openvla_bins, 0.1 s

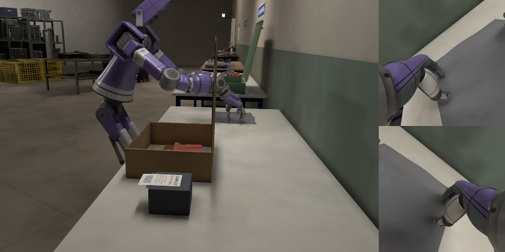R 263 -43 1884, -2 97 25, 100 4 -8, 47, tips 15 16 124, 21 78 125, 4 78 126, -13 78 122. L 283 -101 2109, -2 97 25, -100 -4 8, 47, tips 15 -16 124, 21 -78 125, 4 -78 125, -13 -78 122. Base. Camera 1251, 1 -97 -25

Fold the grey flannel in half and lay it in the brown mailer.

128 128 128 128 128 128 125 128 128 128 128 128 128 128 128 128 128 128 128 128 128 128 128 128 128 124 128 128 128 128 128 128 128 128 128 128 128 128 128 128 128
